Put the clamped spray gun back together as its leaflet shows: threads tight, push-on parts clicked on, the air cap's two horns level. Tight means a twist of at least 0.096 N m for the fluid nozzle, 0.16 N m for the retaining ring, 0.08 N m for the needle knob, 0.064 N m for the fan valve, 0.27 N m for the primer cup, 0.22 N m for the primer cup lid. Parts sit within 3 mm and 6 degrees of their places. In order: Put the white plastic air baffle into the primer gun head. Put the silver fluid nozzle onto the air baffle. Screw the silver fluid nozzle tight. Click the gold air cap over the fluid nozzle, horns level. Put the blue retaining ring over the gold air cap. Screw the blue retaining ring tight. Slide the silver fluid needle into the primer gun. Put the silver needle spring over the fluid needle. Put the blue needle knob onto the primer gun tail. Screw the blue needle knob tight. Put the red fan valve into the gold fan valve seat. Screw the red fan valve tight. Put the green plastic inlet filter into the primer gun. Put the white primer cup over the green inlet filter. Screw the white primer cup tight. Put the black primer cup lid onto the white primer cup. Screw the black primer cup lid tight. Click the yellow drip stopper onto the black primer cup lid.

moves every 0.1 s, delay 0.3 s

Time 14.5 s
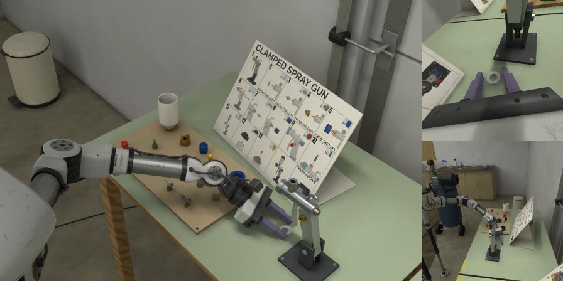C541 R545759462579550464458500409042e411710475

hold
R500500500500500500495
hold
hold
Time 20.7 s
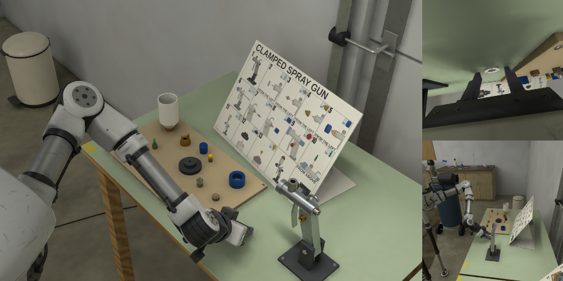C541 R515760467541569560418500557051e428669473

R489490502492498506500e483494501
R486496507486499512500e477496502
R490501508480503518500
R497503504476509521500
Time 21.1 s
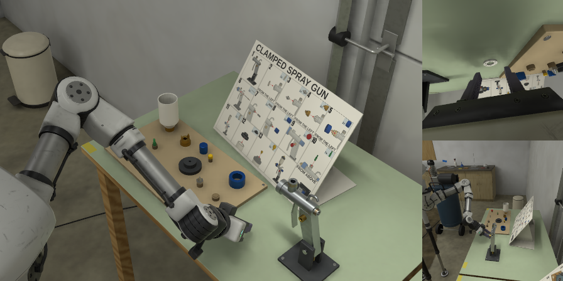C541 R514754466540570559417500556051e426666473

R505503500474514521500
R509504498474516520500
R511505496477517518500
R511506495482515515500
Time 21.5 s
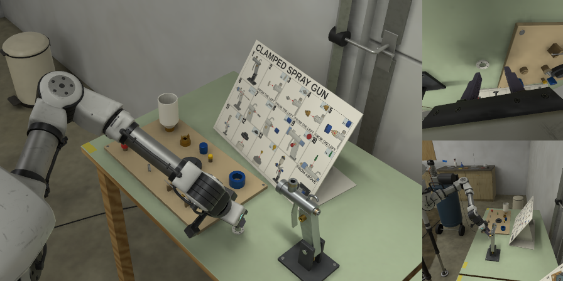C541 R510754468524589539420495560051e419663473

R508506495488511509500
R504505497494506505500
R501504500
R501502500500501501500
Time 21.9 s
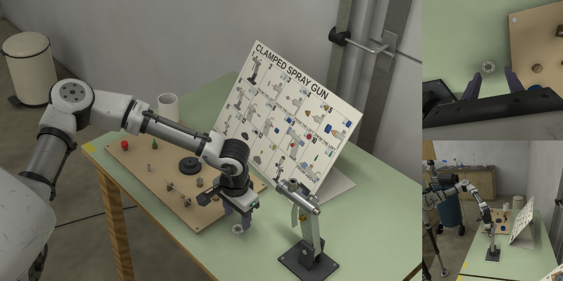C541 R514756467504600506435498576051e426669474

hold
hold
hold
hold
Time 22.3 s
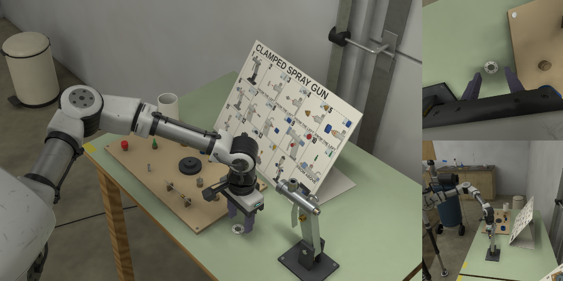C541 R515757466500600500440500580051e429672474

hold
R498504498
R496507496e498498500
R495510496499500500500
R497509497
hold
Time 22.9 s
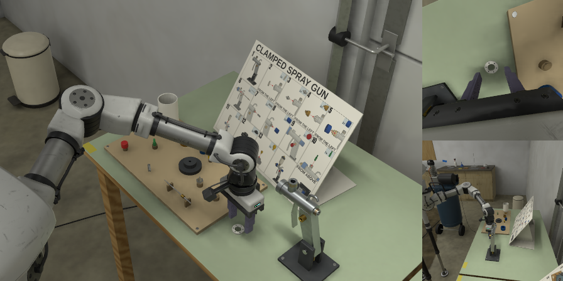C541 R515758466500600501440500580051e429673474

R500503499
hold
R500500500500500500460
R500500500500500500460
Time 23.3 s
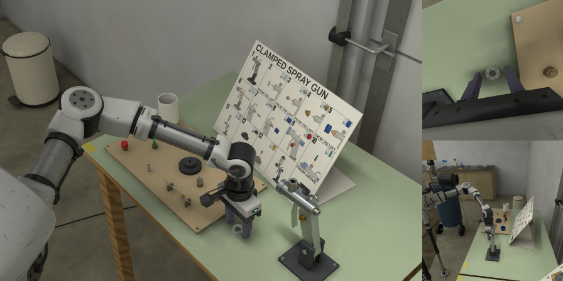C541 R514761465500600500440500580051e429673474

R500500500500500500460
hold
R500500500500500500463
hold
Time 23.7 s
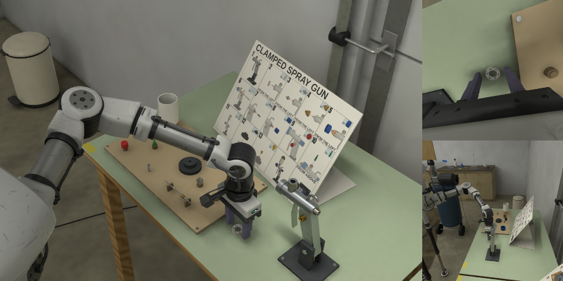C541 R514761465500600500440500580044e429673474

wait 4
R500494500
R500488501501500500500
R499485503503499498500
R497486505505496495500
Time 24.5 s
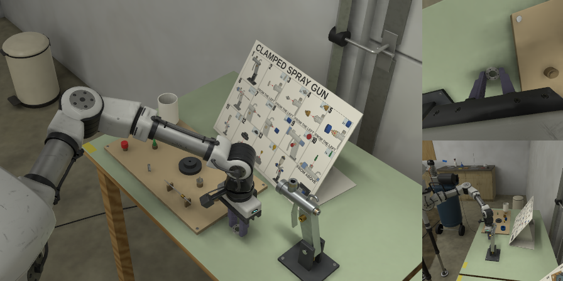C541 R514761465500600500440500580029e429673474

R496486509506490490500
R497483513505483486500e471483500
R500479514497476482500e465489501
R503476512487471481500e461502503
